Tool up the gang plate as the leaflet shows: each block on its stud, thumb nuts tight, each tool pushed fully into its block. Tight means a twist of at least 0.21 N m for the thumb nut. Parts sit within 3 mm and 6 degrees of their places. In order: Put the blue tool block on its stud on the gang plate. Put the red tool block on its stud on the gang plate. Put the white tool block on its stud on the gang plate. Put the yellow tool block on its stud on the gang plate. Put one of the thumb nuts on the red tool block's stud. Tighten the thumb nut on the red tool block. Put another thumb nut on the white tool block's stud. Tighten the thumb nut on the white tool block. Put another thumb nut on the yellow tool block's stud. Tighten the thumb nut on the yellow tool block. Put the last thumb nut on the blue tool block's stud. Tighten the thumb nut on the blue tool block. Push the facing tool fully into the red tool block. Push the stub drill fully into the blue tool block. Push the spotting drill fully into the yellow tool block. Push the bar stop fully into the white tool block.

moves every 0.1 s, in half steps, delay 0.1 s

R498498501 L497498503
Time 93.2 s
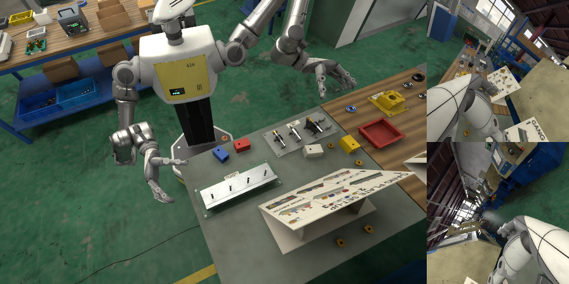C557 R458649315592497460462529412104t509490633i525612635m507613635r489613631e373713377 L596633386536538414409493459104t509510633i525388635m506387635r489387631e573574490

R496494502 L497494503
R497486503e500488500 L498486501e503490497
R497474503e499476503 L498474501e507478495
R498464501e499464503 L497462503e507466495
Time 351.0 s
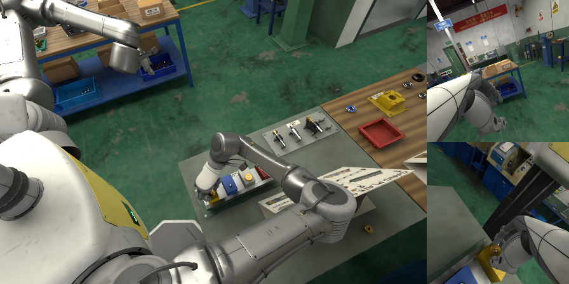C557 R482693319501600500423501436021t515532634i525570635m507569635r489547560e550619278 L424629430514593535548524416033t515474634i526425635m507425635r489457571e352558409

R498498496502588504500t501518495
R498498496501564502500t501511497i500496499m500495498
R498498496501534502500t500502500i500499500m500499500
Rt500499500i500501500m500501500
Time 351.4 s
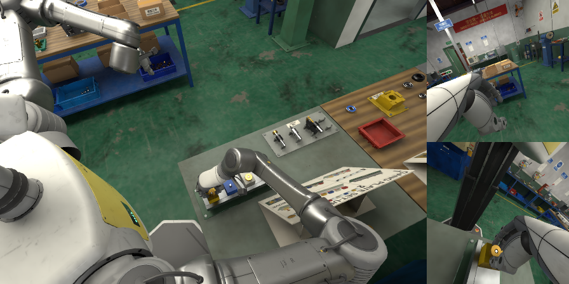C557 R482693319501600500400501497022t515531635i526570635m507569635r489547560e556620259 L424629429514593535548524416033t515474634i526425635m507425635r489457571e352558409

hold
R498498496i500502500m500501500
R498494496t500500499m500501500
R498492496500490500500t500497499i500504500m500504500
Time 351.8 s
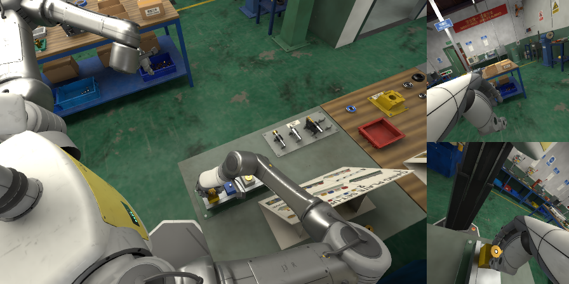C557 R482693319500600500400500499026t515529635i526571635m507570636r489547560e556620258 L423629430514593535548524416033t515474634i526425635m507425635r489457571e352558409

R499494498500464500500t499496499i500504500m500505500r500498504
R499498498502436499500i500502500r500499505
R500500500502412499500t500499500i500501500r500499506
R500498500499396498500r500499506
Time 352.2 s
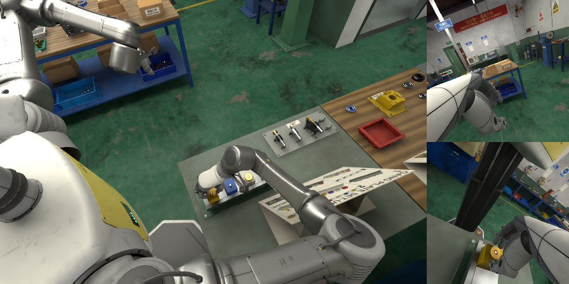C557 R482692319500600501406500466034t514525634i526575635m507575636r489545564e553620269 L423629429514593535548524416033t515474634i526425635m507425635r489457571e352558409

R498498501499390498500r500499505
R497498499498388496500r500498504
R498498496498388496500r500499502
R500498496498388496500
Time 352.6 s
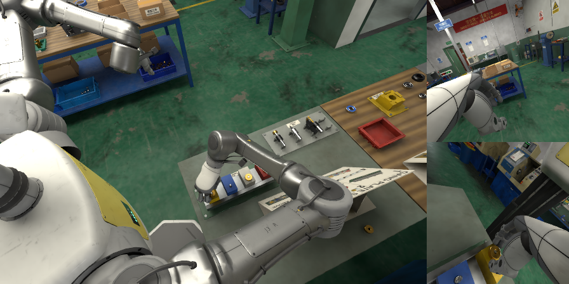C557 R481692319499600501459501409033t514526634i526575635m507575636r489544571e544616291 L423630430514593535548524416033t515474634i526425635m507425635r489457571e352558409

R501498497499390498500
R500498500499390498500
R499498498501388497500
R499498498501388497500e441436574
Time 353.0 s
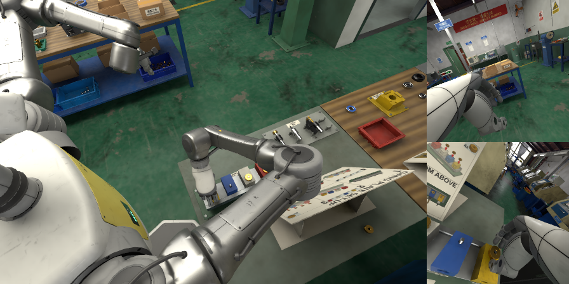C557 R482692319499600500528501404033t514526634i526575635m507575636r489543571e537611303 L423629430514593535548524416033t515474634i526425635m507425635r489457571e352558409

R499498498500388496500e442428569
R501496497498388496500
R500498496499390498500
R500498496500392500500e473458524
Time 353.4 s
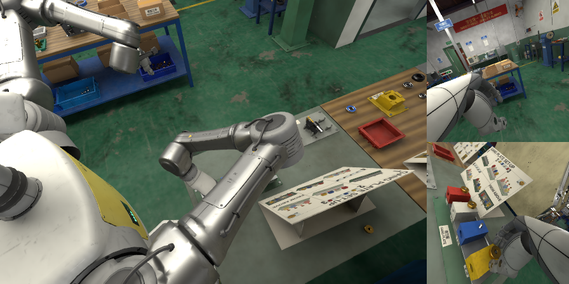C557 R482692319500600500590500455033t514526634i526575635m507575636r489543571e526599316 L423629430514593535548524416033t515474634i526425635m507425635r489457571e352557409

R501498497500392500500
R499498498501390497500
R499496498501390497500e491454506
R498496496500390500500e516456487
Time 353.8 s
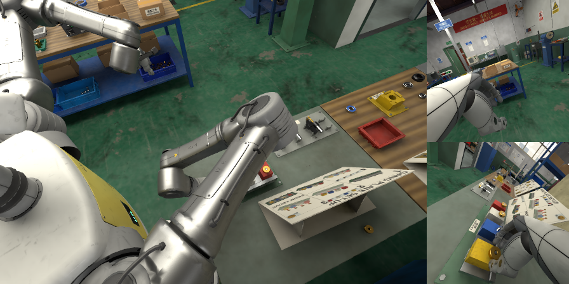C557 R482693319500600500594500534033t514526634i526575635m507575636r489543571e520589321 L424629429514593535548524416033t515474634i526425635m507425635r489457571e352557409

R500498496500390500500e526450479
R500498496503402501500
R500496496503432501500
R497498497501456502500e548490459
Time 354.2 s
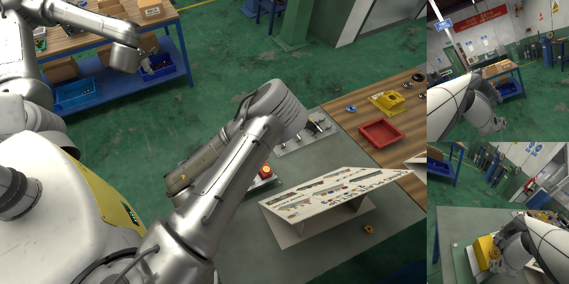C557 R482692319501600500542500591033t514526634i526575635m507575636r489543571e523579318 L424629429514593535548524416033t515474634i526425635m507425635r489457571e352557409

R495498498499464503500e633542381
R503500497501474502500t500503500i500497500m500496500e643568358
R511504495503488501500t501504500i500496500m500494499e583550406
R505506496i500496500e527524465
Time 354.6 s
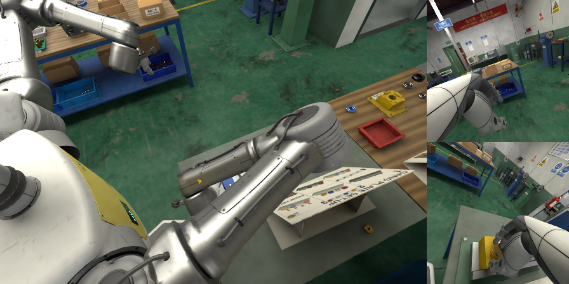C557 R482692319501600500514500599030t515527634i526574635m507573636r489543571e544586297 L424629430514593535548524416033t515474634i526425635m507425635r489457571e352557409

Rt501503500i500496500m500495500e507506491
Rt500503500i500501500m500501500
R497500499t500501500i500499500m500499500
Rt501508498i499497499m500497498r500500498
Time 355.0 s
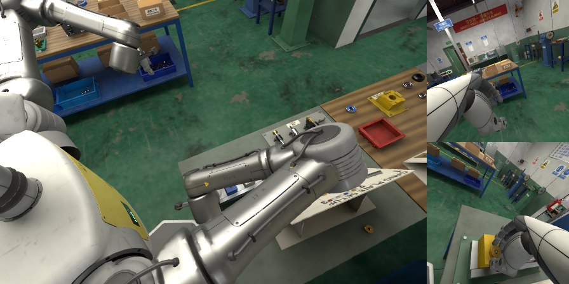C557 R481693319500600500514500599026t515529634i526571635m507570635r489543571e545587296 L423630430514593535548524416033t515474634i526425635m507425635r489457571e352557409

Rt501514496i499493498m500493497r500500497
Rt500508498i499497499m500496499r500500497
Rt500506499i500498500r500500497
R502498499500506500500t500510498i500497499m499495498r500500497
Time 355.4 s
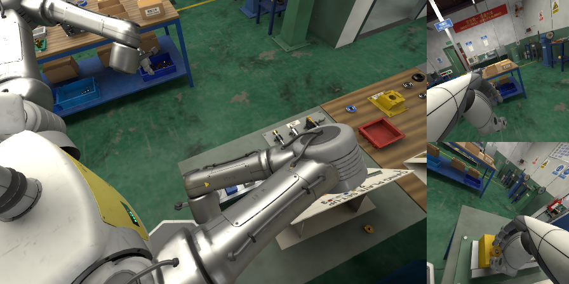C557 R481693319500600500514500599022t515531634i525569635m507570635r489543568e545587296 L424629429514593535548524416033t515474634i526425635m507425635r489457571e352557409

R501498497500526500500t501518495i499492498m499491497r500500497
R501500497500550500500t502525492i499490497m499489495r500501497
R502500499500576500500t502522492i499491497r500501497
R502500499500592500500t502525491i498490497m500488495r500501497e472588522
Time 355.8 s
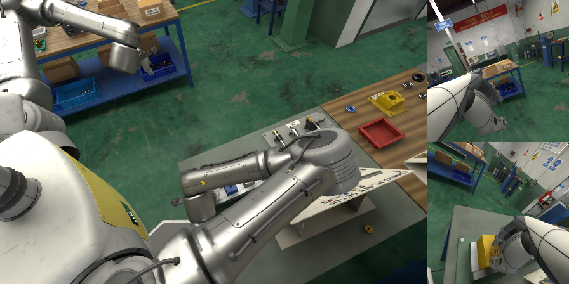C557 R481693319500600500532500595021t515531634i526568635m506569635r489544565e544593297 L423629430514593535548524416033t515474634i526425635m507425635r489457571e352557409

R501500497499600498500t502529489i498489496m500487494e448558553
R501500497499602498500t503532487i498487495m499485493r500501498e431518574
R499500498499604498500t503532487e431490574
R500500496499602498500t503531488m499485494r500502499e436468565
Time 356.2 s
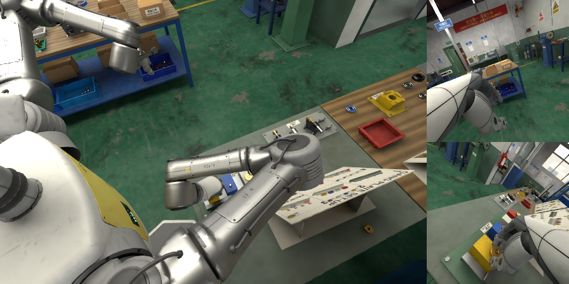C557 R482693319499600500586501551020t515532634i526567634m507569634r489545561e535605306 L423629430514593535548524416033t515474634i526425635m507425635r489457571e352558409

R500498496499602498500t503531488i497488496e452464547
R500498496500602500500t503531488e477478522
R500500496500602500500t503531487e507506495
R500500496500602500500t502530487i498486495
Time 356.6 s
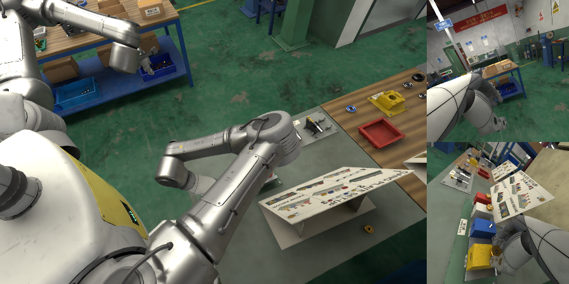C557 R481693319500600501597500478020t516532634i525568635m507569635r489547560e525600316 L423630430514593535548524416033t515474634i526425635m507425635r489457571e352557409

R500500496499602503500t502530488
R500500496501602502500t502530488
R500500496501602502500t502530488
R498500496501602502500t502530488
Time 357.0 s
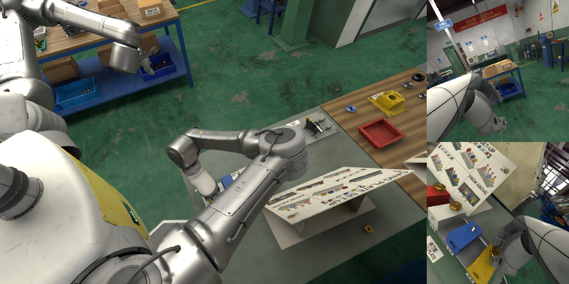C557 R482693319501600500555500417020t516532633i526567634m507569635r489547560e532608309 L424629430514593535548524416033t515474634i526425635m507425635r489457571e352558409

R498500496501602502500t502530488
R498500496503598501500t502530488m499484493
R498500496503584501500t502530488
R498500496503570501500t502530488e532530435
